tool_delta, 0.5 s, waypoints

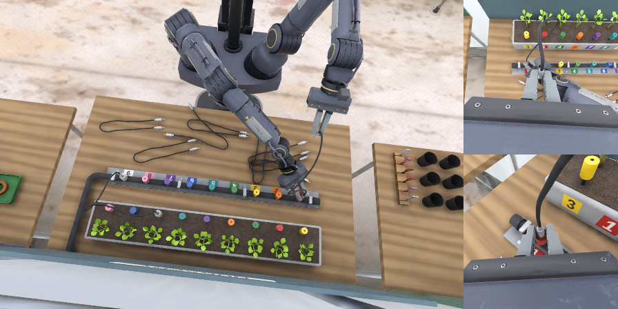R 327 1076 233, 47 60 -64, -81 0 -59, 18. L 295 751 361, -12 78 -61, -98 0 20, 9. Base. Camera 1957, 4 94 35, 100 -5 0

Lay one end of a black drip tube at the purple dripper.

R496502468500500501506 L500500500500500500491 B500500500
